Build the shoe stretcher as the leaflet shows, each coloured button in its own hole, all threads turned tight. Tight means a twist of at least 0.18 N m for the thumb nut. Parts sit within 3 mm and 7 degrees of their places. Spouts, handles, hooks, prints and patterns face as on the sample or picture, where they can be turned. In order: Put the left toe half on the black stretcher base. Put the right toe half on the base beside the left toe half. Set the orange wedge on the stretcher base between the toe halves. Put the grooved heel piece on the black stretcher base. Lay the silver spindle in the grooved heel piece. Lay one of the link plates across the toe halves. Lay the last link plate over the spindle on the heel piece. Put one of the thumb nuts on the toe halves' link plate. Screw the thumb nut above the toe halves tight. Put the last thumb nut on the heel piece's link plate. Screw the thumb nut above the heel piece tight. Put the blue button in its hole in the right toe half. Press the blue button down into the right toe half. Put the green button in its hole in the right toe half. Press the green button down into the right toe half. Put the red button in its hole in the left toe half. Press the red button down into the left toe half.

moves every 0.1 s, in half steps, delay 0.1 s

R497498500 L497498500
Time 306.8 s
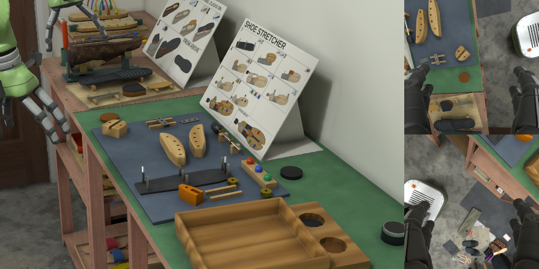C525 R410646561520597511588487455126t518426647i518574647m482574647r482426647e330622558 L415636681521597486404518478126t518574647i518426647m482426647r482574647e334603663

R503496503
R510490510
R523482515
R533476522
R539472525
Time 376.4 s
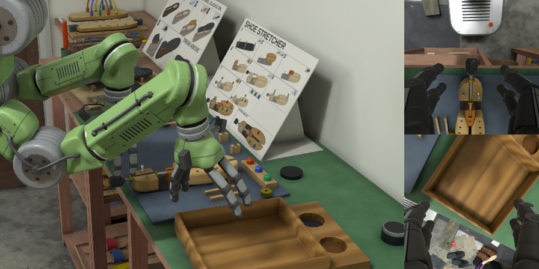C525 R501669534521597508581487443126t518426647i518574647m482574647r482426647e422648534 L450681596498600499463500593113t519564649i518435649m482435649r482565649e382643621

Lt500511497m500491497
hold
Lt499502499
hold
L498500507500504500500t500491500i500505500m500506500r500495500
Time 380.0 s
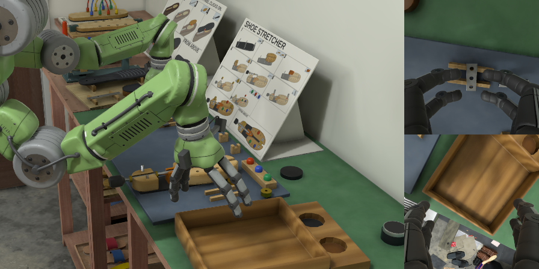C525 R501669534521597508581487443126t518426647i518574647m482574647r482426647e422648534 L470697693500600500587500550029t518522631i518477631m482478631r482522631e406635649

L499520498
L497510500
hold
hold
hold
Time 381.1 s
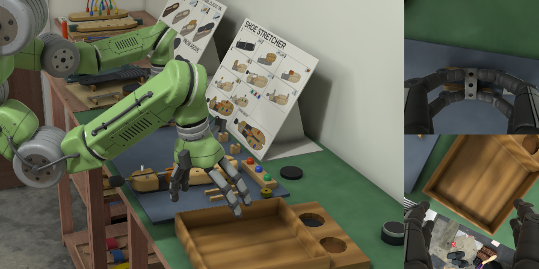C525 R501669534521597508581487443126t518426647i518574647m482574647r482426647e422648534 L470701693500600500586500550015t518515630i518484630m482484630r482515630e406636649

Lt500500499i500503499m500502499r500498499
Lt500497498i500505497m500504497r500495497
hold
Lm500504498
Li500503499
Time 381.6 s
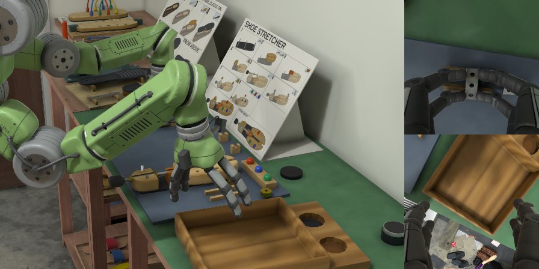C525 R501669534521597508581487443126t518426647i518574647m482574647r482426647e422648534 L470701693500600500587500550014t518516629i518486629m482485630r482514630e406636649

Lt500499500
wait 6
L497504500
hold
hold
hold
L497494500
L497476497
L507462484
L523456455500502500500t500498499i500504498m500505498r500494497
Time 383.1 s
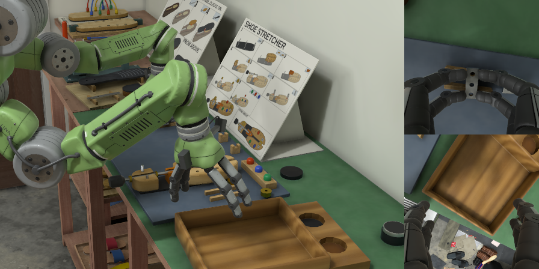C525 R501669534521597508581487443126t518426647i518574647m482574647r482426647e422648534 L471698692500600500586500550013t518516629i518486629m482485630r482514630e406635649

L539464427500506500500
L550474410500506500500
L557482399500506500500
L559484398500506500500
L557486399497506500500
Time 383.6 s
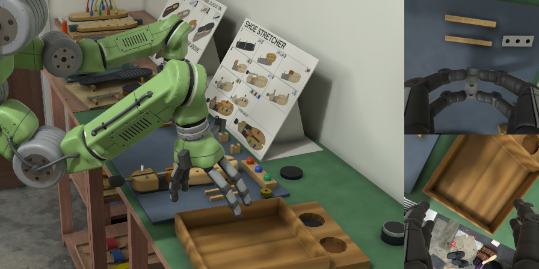C525 R501669534521597508581487443126t518426647i518574647m482574647r482426647e422648534 L481691674500600501588500547013t518516629i518486629m482485630r482514630e411633643

L559484398497506500500
L557484396499506498500
L556484398499506498500
L557484399499506498500
L557484399499506498500
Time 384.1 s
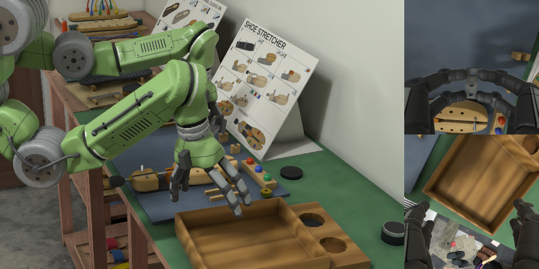C525 R501669534521597508581487443126t518426647i518574647m482574647r482426647e422648534 L499687643500600500591500541013t518516629i518486629m482485630r482514630e424629632

L554488405
L547492415499504498500
L535502438499504498500
L519514466
L506518488
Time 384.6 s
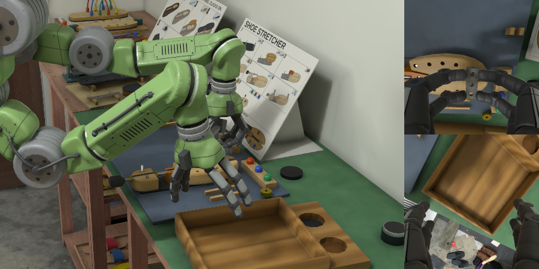C525 R501670534521597508581487443126t518426647i518574647m482574647r482426647e422648534 L511686622499600500593500537013t518516629i518486629m482485630r482514630e435624623

hold
hold
hold
hold
L497502500
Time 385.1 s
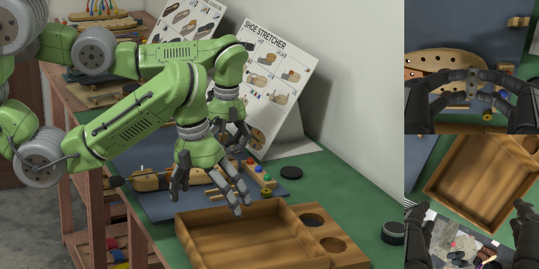C525 R501669534521597508581487443126t518426647i518574647m482574647r482426647e422648534 L512688621500600500593500537013t518516629i518486629m482485630r482514630e435624623

L496506501499498498500
L496506501499496498500
L496504501
L497502500
L497502500
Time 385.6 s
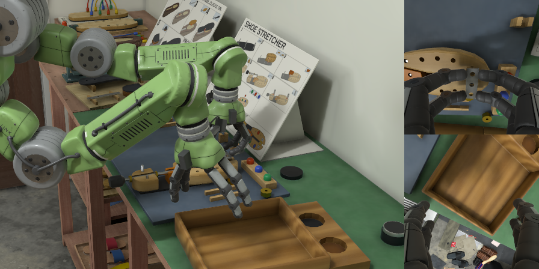C525 R501669534521597508581487443126t518426647i518574647m482574647r482426647e422648534 L512690621500600499592500539013t518516629i518486629m482485630r482514630e434626623

L498502501
L498504501
L497504503
L496506501
L496506501
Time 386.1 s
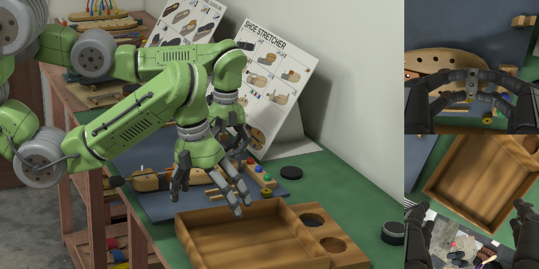C525 R501669534521597508581487443126t518426647i518574647m482574647r482426647e422648534 L512691621501600499592500539013t518516629i518486629m482485630r482514630e434626623

L497508500
L498506501
L498506501
L496508501
L496508501
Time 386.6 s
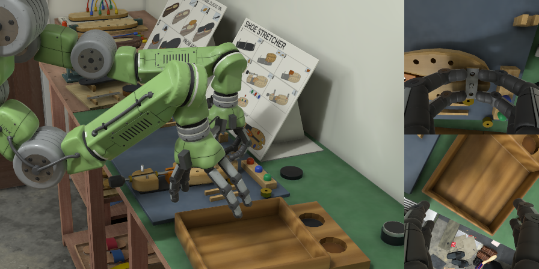C525 R501669534521597508581487443126t518426647i518574647m482574647r482426647e422648534 L512693621500600499592500539013t518516629i518486629m482485630r482514630e434627623

L496506501
hold
hold
hold
L498498501
hold
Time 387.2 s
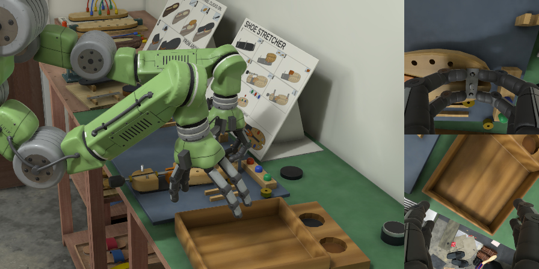C525 R501669534521597508581487443126t518426647i518574647m482574647r482426647e422648534 L512694621501600499592500539013t518515629i518486629m482485630r482514630e434627623

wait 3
L496500501t500499500i500502499m500502499r500497499
L496502501t500501500i500499500m500499500r500501500
hold
Lt500502500i500498500m500498500r500502500
L498502501t500503500i500497500m500497500r500503500
